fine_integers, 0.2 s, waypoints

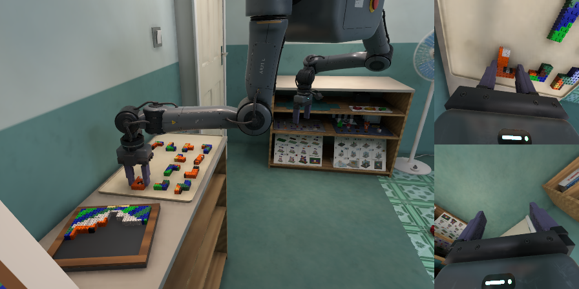R 267 -379 29, 0 0 -100, 0 100 0, 94. L 323 509 25, 0 0 -100, -76 -65 0, 40. Base. Camera -403 839 481, 67 -62 -40, -69 -72 -2
26663,-37917,2928,1,31413,-11,9400,32257,50893,2479,28500,-13203,12,4047,0,0,0

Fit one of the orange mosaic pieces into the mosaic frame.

26633,-37896,2921,8,31412,-7,9400,32207,50902,3979,28509,-13214,18,2948,2,3,1
